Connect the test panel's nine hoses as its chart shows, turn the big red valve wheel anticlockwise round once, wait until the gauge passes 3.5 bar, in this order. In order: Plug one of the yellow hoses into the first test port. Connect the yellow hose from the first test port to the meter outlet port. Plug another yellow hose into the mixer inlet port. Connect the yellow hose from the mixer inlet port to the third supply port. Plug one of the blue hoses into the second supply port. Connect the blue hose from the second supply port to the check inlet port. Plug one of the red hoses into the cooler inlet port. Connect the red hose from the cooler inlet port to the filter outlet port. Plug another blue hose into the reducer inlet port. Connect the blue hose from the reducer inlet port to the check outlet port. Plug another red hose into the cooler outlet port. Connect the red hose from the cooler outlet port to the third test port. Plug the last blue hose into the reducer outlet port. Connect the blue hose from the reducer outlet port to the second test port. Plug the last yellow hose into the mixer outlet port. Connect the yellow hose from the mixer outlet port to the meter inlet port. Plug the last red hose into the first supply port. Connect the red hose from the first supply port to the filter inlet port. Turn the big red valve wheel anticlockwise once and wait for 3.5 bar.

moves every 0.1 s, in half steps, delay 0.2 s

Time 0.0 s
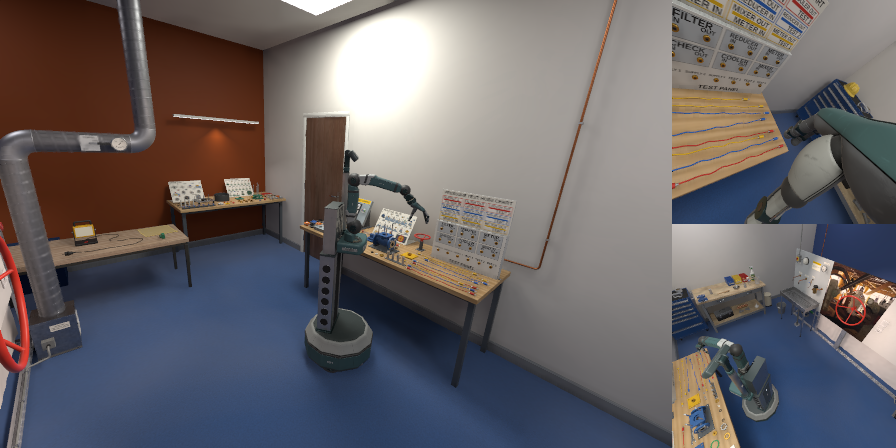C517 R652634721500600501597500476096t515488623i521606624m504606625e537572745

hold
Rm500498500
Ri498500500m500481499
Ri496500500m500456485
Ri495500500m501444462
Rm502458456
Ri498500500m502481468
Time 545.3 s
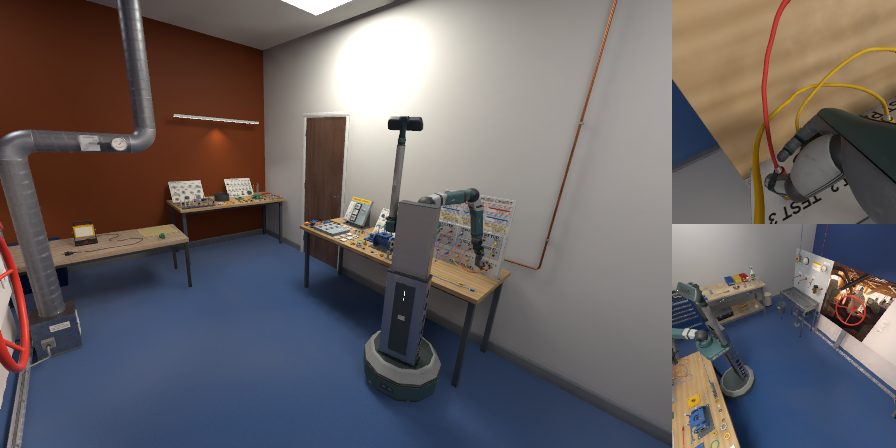C517 R794719721583552479460581543010t515529624i515565625m506544577e736584717

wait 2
Rm500500499
Rt500504500i501495500m500500497
Rm500499497
hold
Rt500503500i500495500
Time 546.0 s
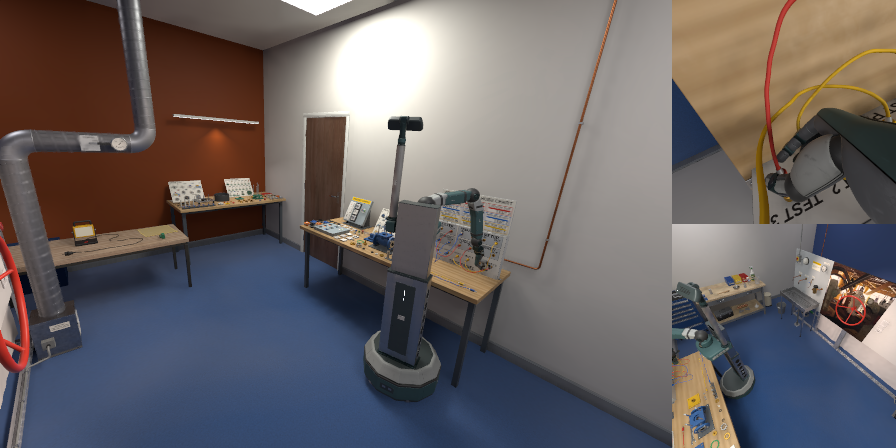C517 R794719721583552479460581543009t515530624i515563625m506544576e736584717

Rt500503500i500496500
Rt500503500i500495500
Rt500503500i501495500
Rt500503500i501495500
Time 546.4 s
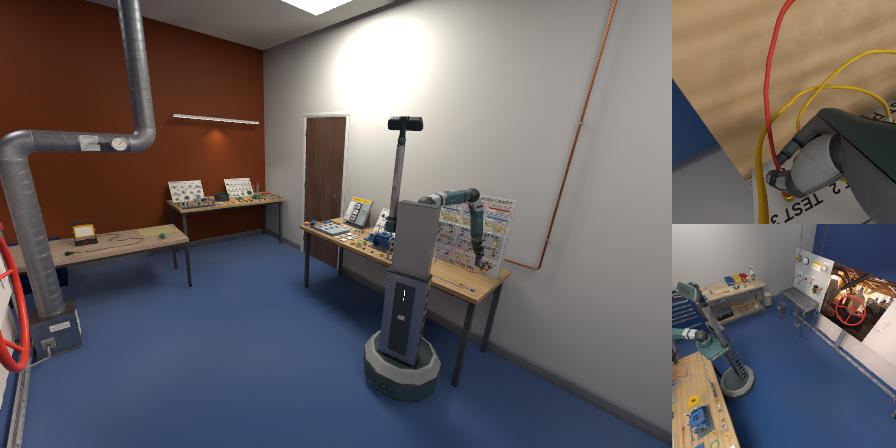C517 R794719721583552479460581543001t515534624i516557626m506543574e736584717

Rt500502500i500500499
Rt500504499i501494498m500500499
Rt500508498i501490497m500500497
hold
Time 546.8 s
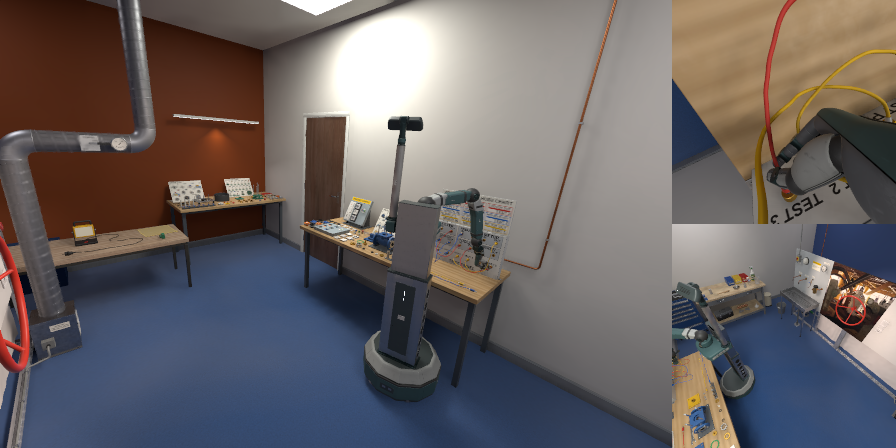C517 R794719721583552479460581543000t515536624i516555626m506543574e736584717

Rt501508498i502490497m500500497
Rt501509497i502490496m500500497
Rt501510497i502490496m500500497
Ri501490496m500500497
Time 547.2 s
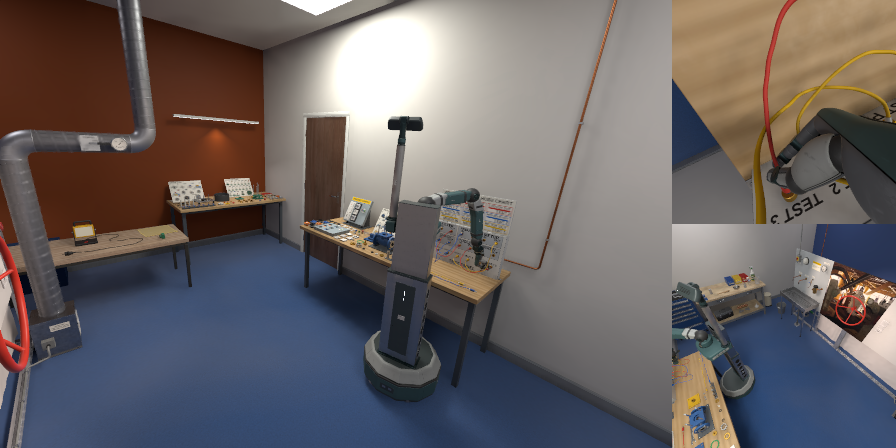C517 R794719721583552479460581543000t515536625i516553626m506543571e736584717

Rt500510497i501489496m500500497
Rm500500497
R503498503m500500497
R509498508t501511497i502488496m500500497
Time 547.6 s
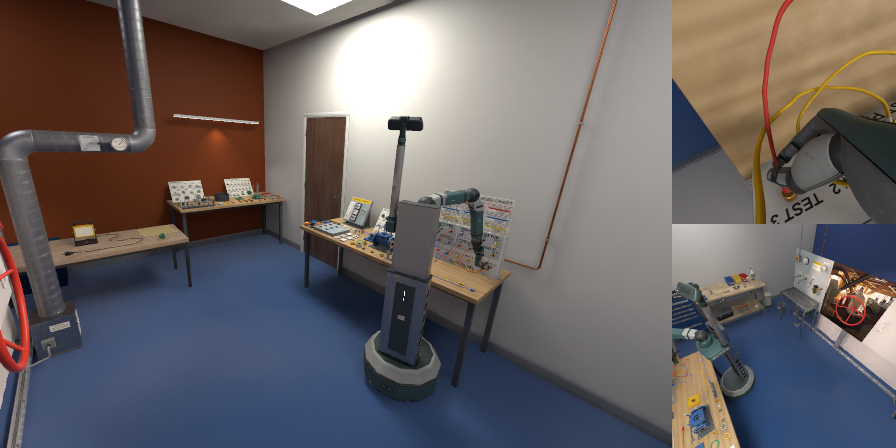C517 R794719721583552479460581543000t515537624i516553626m506543567e736584717

R512498511m500501498
R516496512t500513496i502487495m500501498
R520494514t500514495i503485494m500501499
R519494515t499514495m500501499
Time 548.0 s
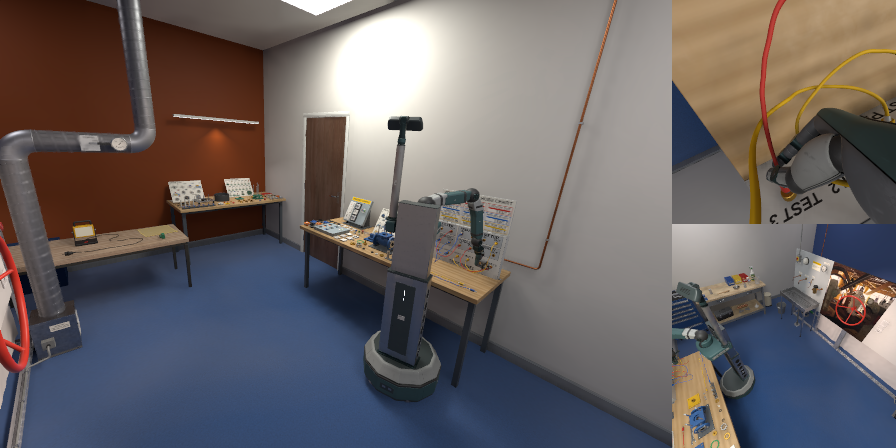C517 R794719721583552479460581543000t516537625i516552626m506544564e736584717

R519492515501500499500
R520492514
hold
R519492512
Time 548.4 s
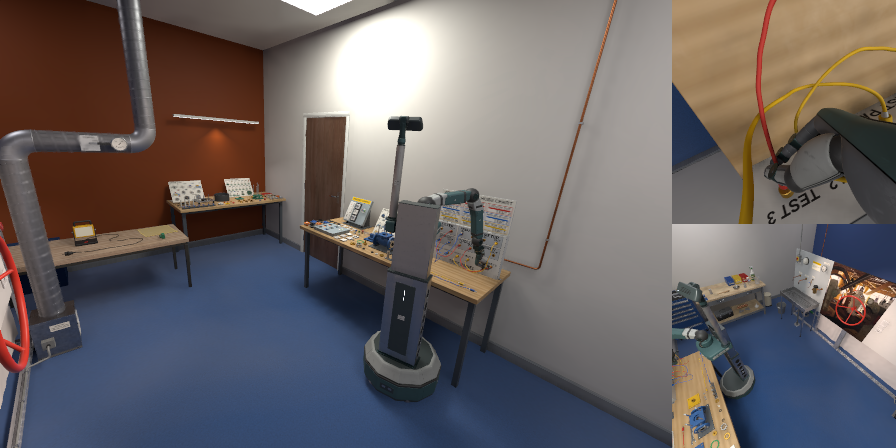C517 R795719723582553479459580544000t521538624i520551626m506545563e735584718

hold
hold
hold
hold
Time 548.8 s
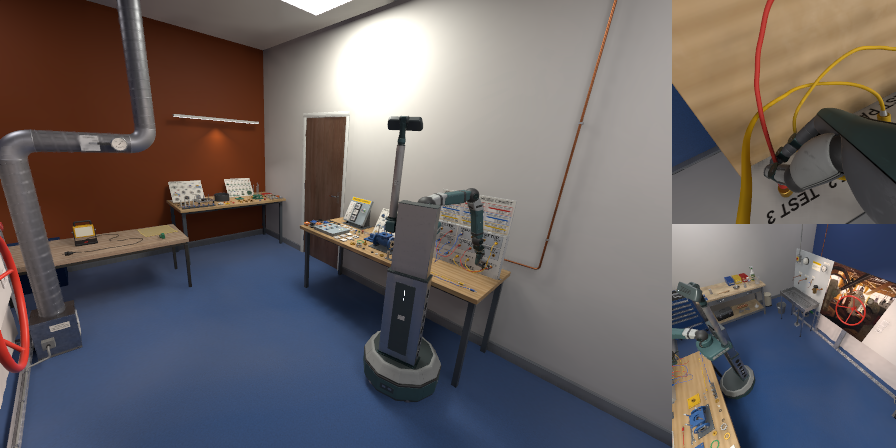C517 R795718723582554479459580544000t521538624i520551626m506545563e735584718

R521494512
R523496511
R521494512
R521494515
R521496515
R521498512
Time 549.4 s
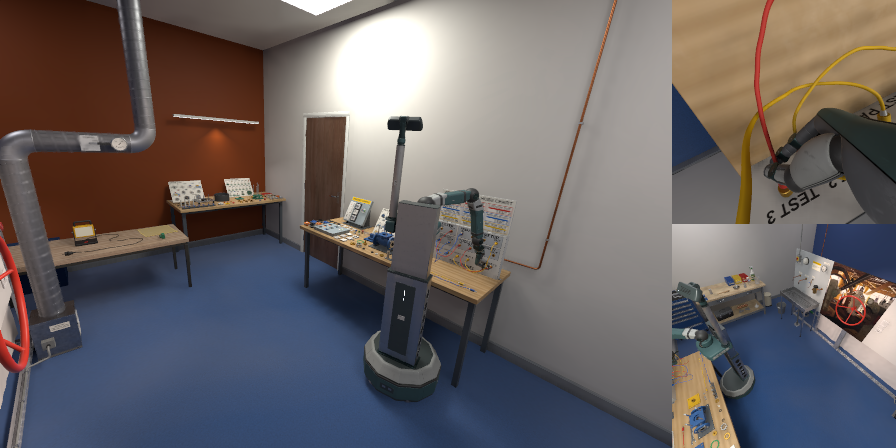C517 R795718723582554479459580544000t521538624i520551626m506545563e735584718

R523498511
R524498509
R524494509
R523492511
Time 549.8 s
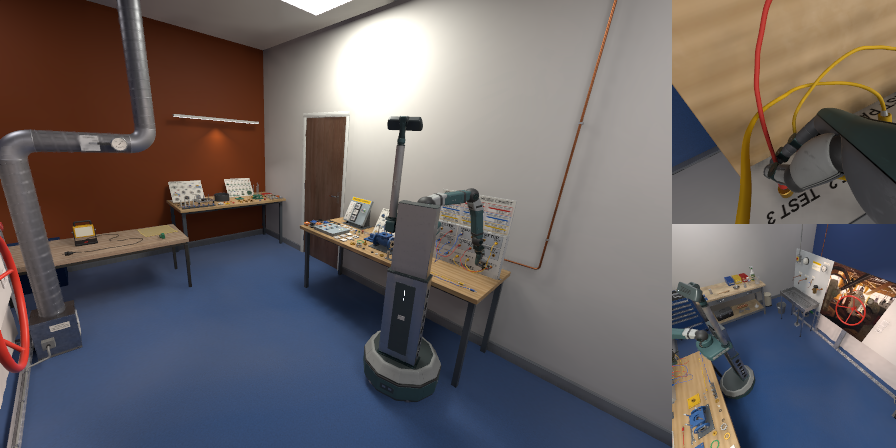C517 R795719723582553479459580544000t521538624i520551626m506545563e735584718

R521492512
R520492514
R520492514
hold
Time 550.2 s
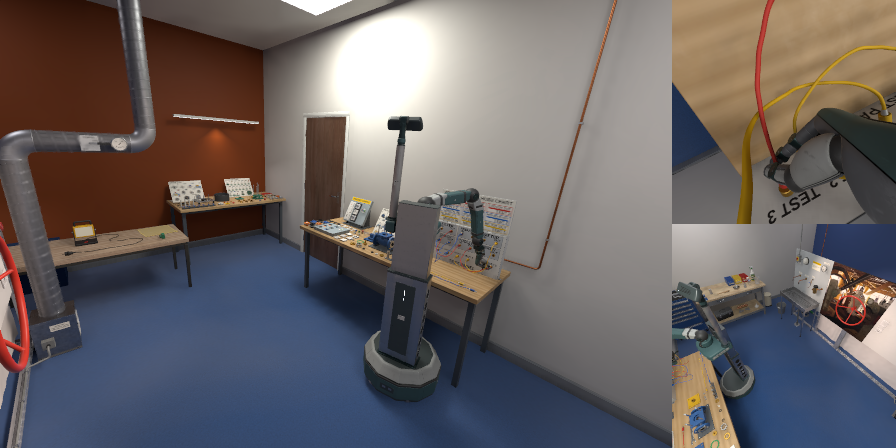C517 R795718723582554479459580544000t521538624i520551626m506545562e735584718

hold
R523494514
hold
R524494515
R523494517
hold
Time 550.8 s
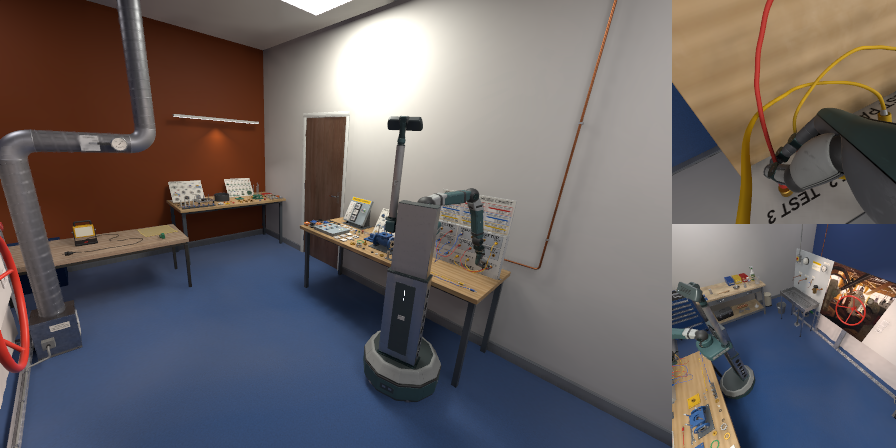C517 R795718723582554479459580544000t521538624i520551626m506545562e735584718

R523498514
R524498512
R526496511
R526494511
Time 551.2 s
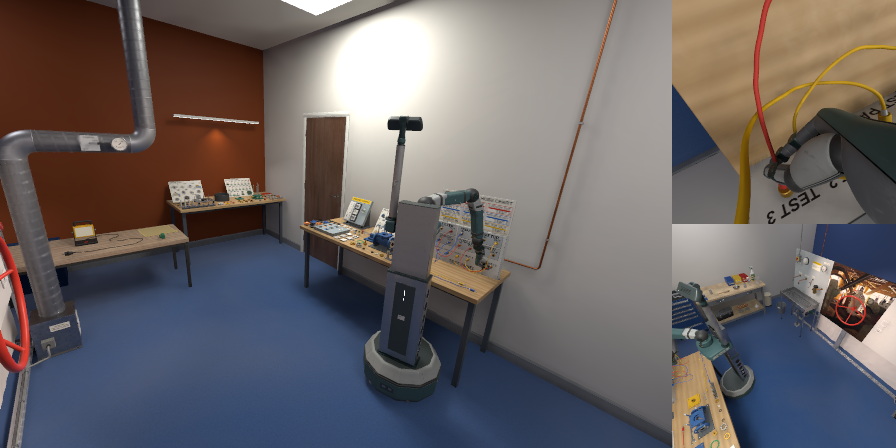C517 R795719723582554479459580544000t521538624i520551626m506545562e735584718

R526492511
R523490514
R521490515
R521492515
